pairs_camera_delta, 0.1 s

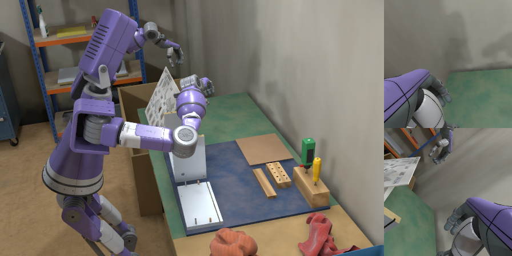R 69 -138 1971, 44 58 68, 3 -77 64, 40, tips 15 19 124, 21 74 125, 4 74 125, -12 75 122. L -79 -333 2252, 20 91 37, -68 40 -62, 40, tips 15 -19 124, 21 -74 125, 3 -75 125, -12 -75 122. Base. Camera 1999, -6 -87 -49

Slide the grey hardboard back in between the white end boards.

R: position x=+84 y=-6 z=-13 rotation rx=+11.1 ry=+4.0 rz=+4.5 thumb thumb_x=+0 thumb_y=+0 thumb_z=+0 index index_x=+0 index_y=+1 index_z=+0 middle middle_x=+0 middle_y=-1 middle_z=+0 ring ring_x=+0 ring_y=+0 ring_z=+0 | L: position x=+0 y=+0 z=+0 grip=-1 thumb thumb_x=+0 thumb_y=+0 thumb_z=+0 index index_x=+0 index_y=-1 index_z=+0 middle middle_x=+0 middle_y=+0 middle_z=+0 ring ring_x=+0 ring_y=+0 ring_z=+0
